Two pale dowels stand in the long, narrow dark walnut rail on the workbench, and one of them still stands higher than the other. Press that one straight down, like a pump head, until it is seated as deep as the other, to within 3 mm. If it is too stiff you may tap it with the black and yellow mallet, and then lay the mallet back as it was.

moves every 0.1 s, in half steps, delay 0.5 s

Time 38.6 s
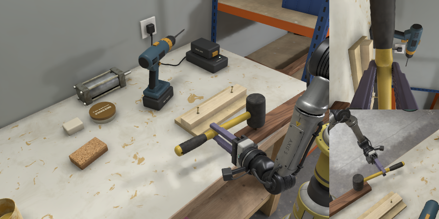C538 R523647411450510586496401510025e574572371

R535396510531500480500
R466602491467500519500
R456636490459502525500
R521444507520502488500
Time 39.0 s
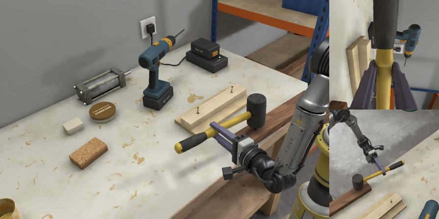C538 R522648411450511586498401511025e575571371

R550352513545500472500
R496510500497500501500
R446660487453500529500
R490536497490500506500
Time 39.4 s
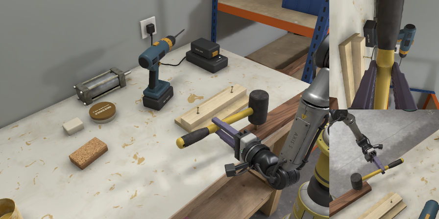C538 R523646411450510586497401510024e577568372

R552344512547500471500
R526428507520500488500
R454640489457502525500
R464610492467502519500
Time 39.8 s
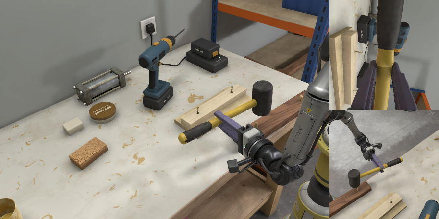C538 R523647411450510586498401510025e574572371

R535398510534500480500
R546368511540500476500
R481556497483500511500
R448652488453500527500
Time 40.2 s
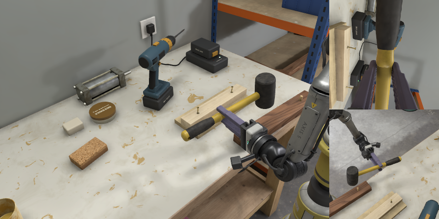C538 R526637412450505587492400501023e581563374

R505490503505502496500
R552340512548500469500
R511468501509500496500
R448658488453500529500
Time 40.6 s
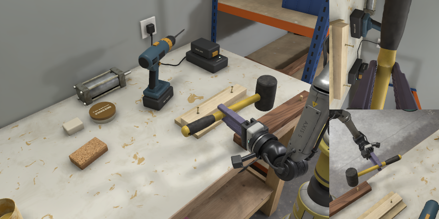C538 R528633412451502587490401497024e582563374

R477576497479500514500
R546364511544500474500
R535396507531500480500
R465602493467500519500
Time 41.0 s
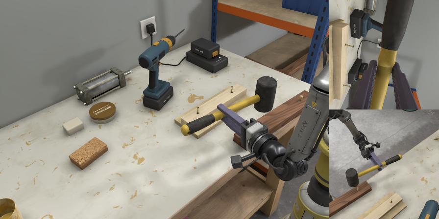C538 R527634412451503587490401498023e580564373

R456636490459500526500
R521444507520502488500
R550352513545500472500
R496510498497500501500
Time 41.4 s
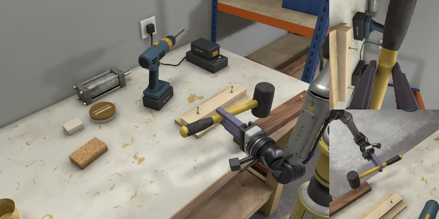C538 R529629413451499587488401493025e580565373

R447660485451500528500
R489534499490500506500
R550344513547500471500
R524430506521500486500
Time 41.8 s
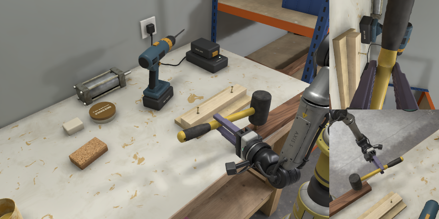C538 R529631413451500587488401494025e581563374

R454640489457500525500
R465610493468502521500
R535396510536500481500
R546368511541500475500
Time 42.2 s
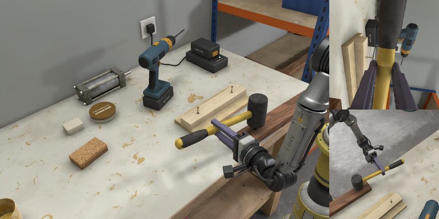C538 R528632413451501587488401495026e581563374

R482556495482500508500
R449652486453500527500
R505490503505502498500
R552342512548500469500
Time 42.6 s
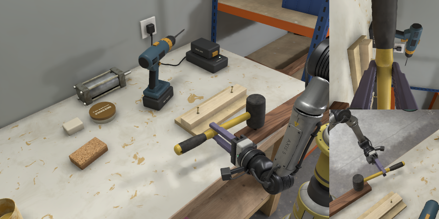C538 R526636412451503587491400499026e578566373

R510466503508500493500
R448656488453500529500
R478576495479500514500
R546364511544500474500
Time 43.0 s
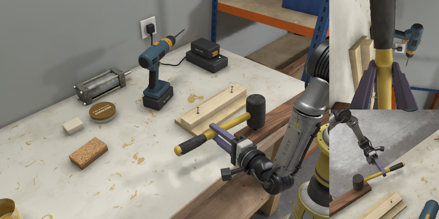C538 R525642412451506587494400504024e576569372

R564330516543510480500
R538432509500524516500
R512502502480524528500
R501510498490512515500
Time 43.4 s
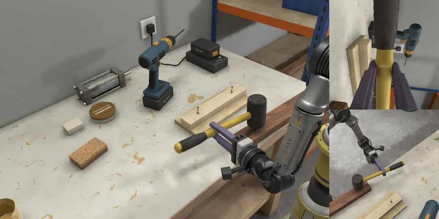C538 R522649411451510586498401511025e574571371

hold
R500500500
hold
R497490501511490483500
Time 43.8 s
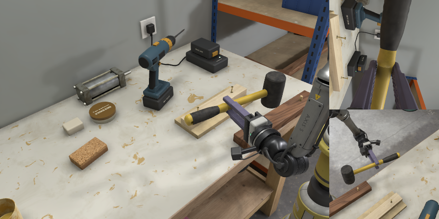C538 R532625414461499592497400498024e584560376

R494476503530478462500
R470552497505478478500
R432684483453490520500
R449656486454498525500
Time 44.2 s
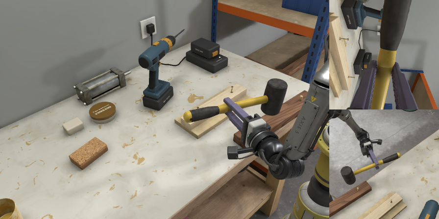C538 R532626413464500593502400501024e582561375

R522442505519500485500
R551348514542500473500
R498508499494500503500
R447660485449500531500
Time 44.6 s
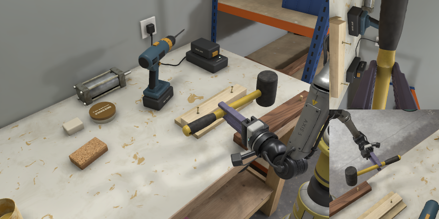C538 R527635413451503587491400498024e582562375

R489534499492502507500
R551344514549500472500
R526428507520500488500
R455638487457500525500
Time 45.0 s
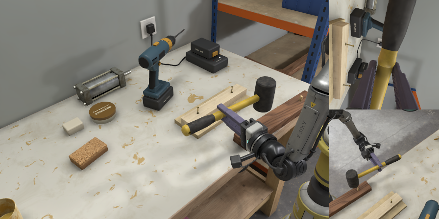C538 R528631413451501587488401494024e581563374

R464610492469500520500
R535396510534500480500
R546366511540500476500
R482556495484500509500
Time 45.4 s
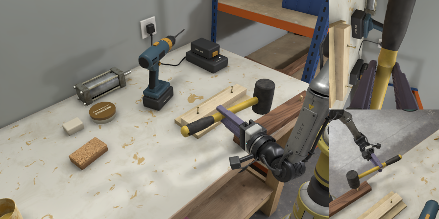C538 R528633413451502587489401496023e580564374

R449652486453502527500
R505488503506502497500
R552342512550498470500
R510468503507500495500
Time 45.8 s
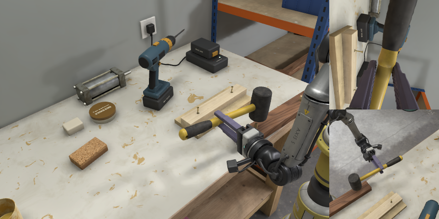C538 R529631413451500587488401494025e581563374

R446658487450500530500
R476576494479500514500
R548364512544500474500
R537394511531500480500
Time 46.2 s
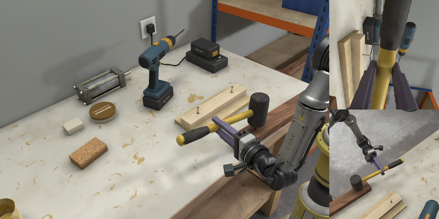C538 R529631413451500587488401493025e581564374

R466602491468500517500
R454636489460502524500
R519442506520502488500
R550350513545500472500
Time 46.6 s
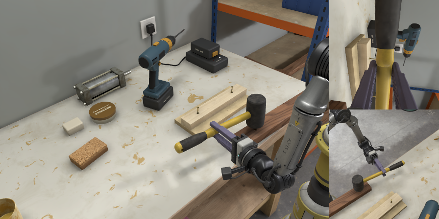C538 R525641412451506587494400503025e574572371

R498510499496500503500
R447662485452500531500
R489536499492500507500
R550344513548500469500
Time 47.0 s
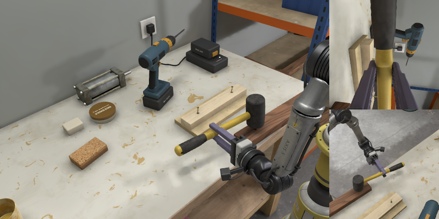C538 R525640413452505587492400502025e576568372

R524428506521500486500
R455638487457500525500
R465610493469502520500
R535396510534500480500
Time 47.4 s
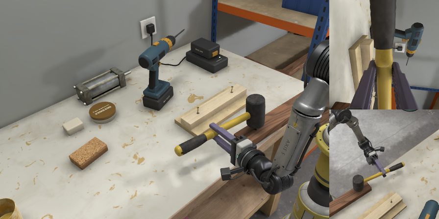C538 R522649412451511586498401511025e573573371

R546366511540498476500
R482554495484500509500
R448652488453502527500e438588476
R505490503505502498500
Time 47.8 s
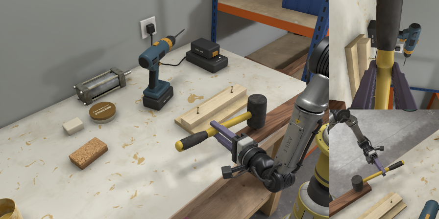C538 R522649412451511587497401511026e574571371

R552340512548498469500
R512466504508498493500
R446658487451500528500
R476576494479502514500
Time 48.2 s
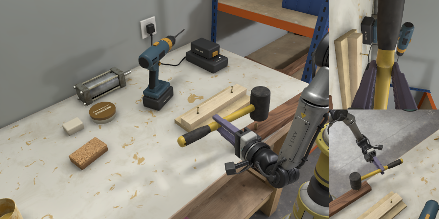C538 R524646412451509587496400508023e577568372

R546362511544500474500
R537396511531500480500
R466604491470500518500
R454636489460500524500
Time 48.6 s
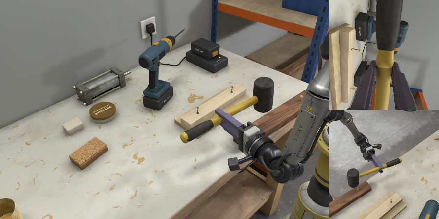C538 R525641413451507587493400504023e580565374

R521442507520500488500
R550350513545500472500
R496510498496500503500
R447660485452500531500
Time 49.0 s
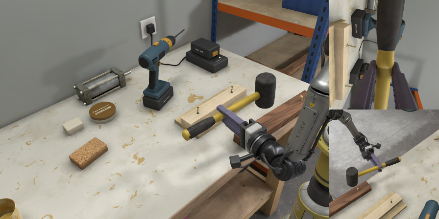C538 R524643412451508587495400506023e576570372

R489536499493500505500
R551344514548500469500
R526430507520500488500
R454640489456500526500
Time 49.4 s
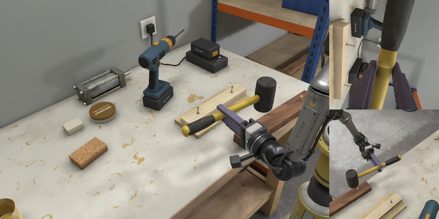C538 R528632414452501587488401495024e581564375

R464612492466502520500
R534398509534500480500
R565316515550506475500
R546402507511520506500
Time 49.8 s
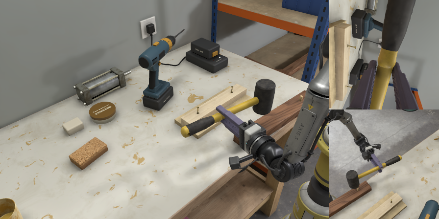C538 R529630414452499587488401492024e580565374

R519488499483524527500
R504508497487514520500
hold
R500500500
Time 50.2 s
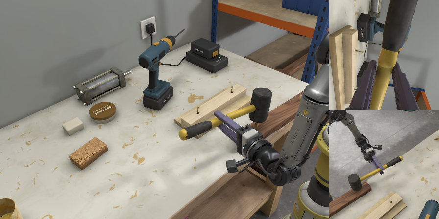C538 R530627414453498588488401491026e583562376

hold
R499494502509494487500
R494484506525482466500
R475536500513478471500
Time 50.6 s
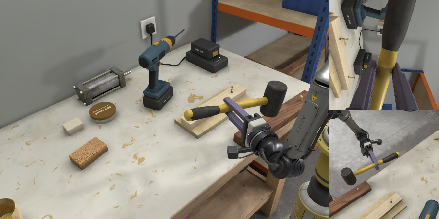C538 R532626414463500593502400501025e583561376

R439658487465488510500
R438682485448498529500
R504492500505500496500
R554340513547500471500
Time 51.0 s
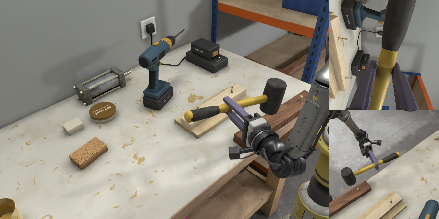C538 R532625414459498591495400495025e583561376

R512464502507500495500
R449654486452500526500
R480568496480502512500
R548356512546500475500
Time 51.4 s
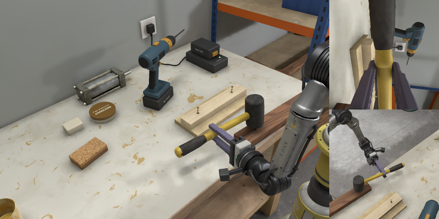C538 R525643413452506587494400504024e575571372

R532406508527500483500
R460618490464500521500
R460622490464502521500
R529418509527502483500
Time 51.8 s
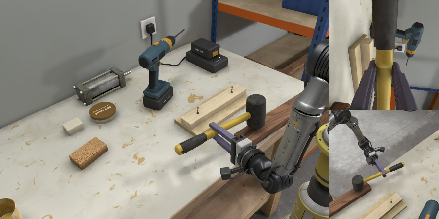C538 R522650412451511587497401511026e573573372

R550354513544500474500
R488532496490500506500
R447658485453500529500
R497512501499500502500
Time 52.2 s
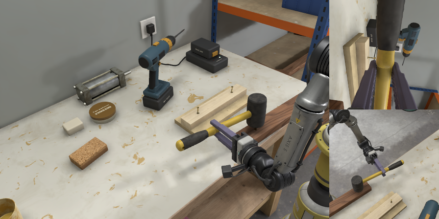C538 R523649412452510587498401510025e573574371

R552340512548500469500
R519448503514500492500
R449652486453500527500
R469594495473502517500
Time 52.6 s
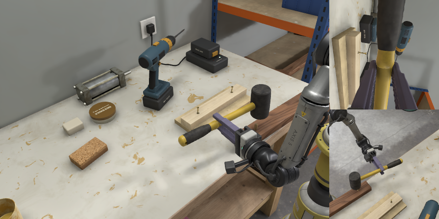C538 R524645413452508587495400507023e577568373

R542378511539500478500
R542380511537500477500
R473580492474500513500
R450648487456500526500
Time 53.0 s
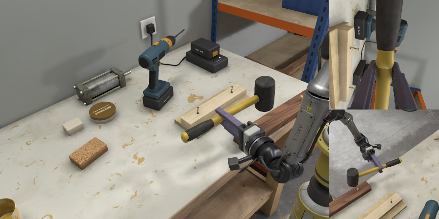C538 R523647413451510587497400509024e574572372

R513468505513500493500
R551344514547500471500
R504488502502500496500
R447662485451500528500
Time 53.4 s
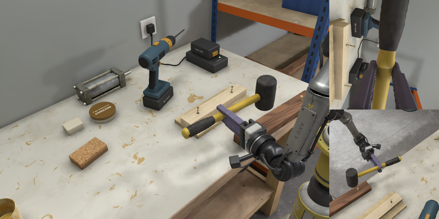C538 R527635414452502588490401497023e580564375

R484556496485500510500
R550350513547500473500
R531412510525500484500
R460622490461500522500
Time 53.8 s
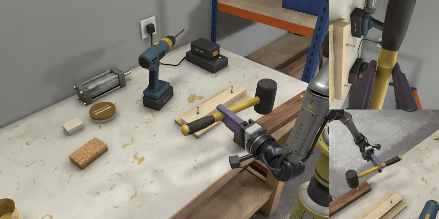C538 R526637414452504587490400499023e578566374

R460624490463502523500
R527418508529502484500
R548356512545500472500
R490532497491498504500
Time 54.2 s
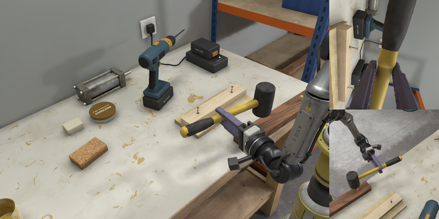C538 R528633414451501587488401495023e580564374

R449656486453500529500
R497512501497502501500
R551340514548500469500
R518446505516500491500
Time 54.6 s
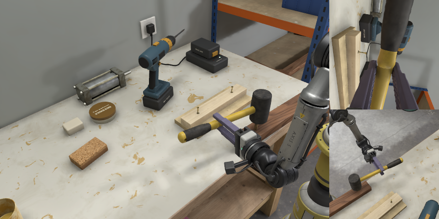C538 R528632414452500588488401494024e580564375

R450650487453500527500
R470594493473500517500
R542376511539500478500
R542380511536500479500
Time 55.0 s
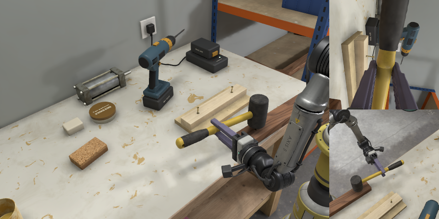C538 R526639414452504588491400500025e574571372

R474580493474500513500
R452646488456500526500
R513464505514502492500
R551342512548500469500
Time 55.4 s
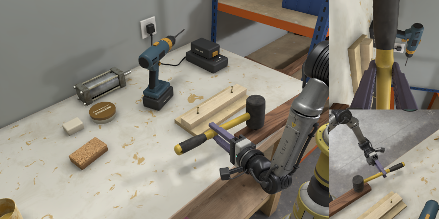C538 R527637414452502587491400497026e578567374

R504488500504500497500
R446662487450500530500
R483556498484500509500
R550350513547500473500
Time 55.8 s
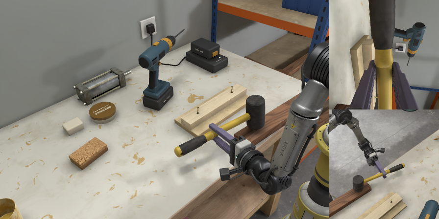C538 R523648413451509587496400509024e572574371

R530412507526500485500
R458624489462500520500
R460624490464500521500
R529418509526500485500
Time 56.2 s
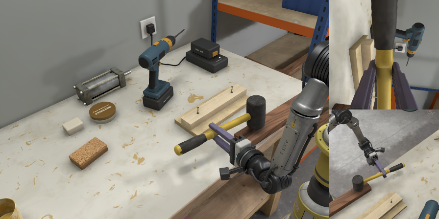C538 R522651413451511587498401511025e573573371

R567314516551506473500
R551384507517520502500
R522474496485524528500
R507502495486514522500
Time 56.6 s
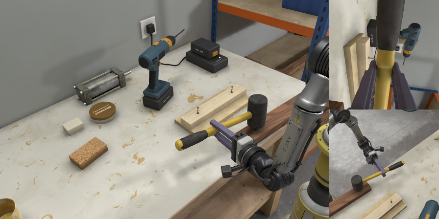C538 R522650413451510587497401510025e574571372

R501500498496504503500
hold
hold
R487488491499498506500
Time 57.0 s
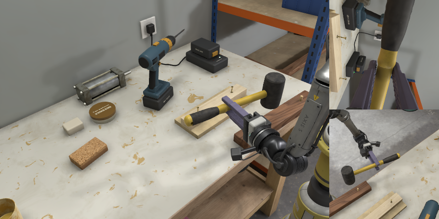C538 R532625415460498592495400496025e583561376

R471474478494498519500
R456456465486496534500
R442442455481494547500
R436428447473492563500
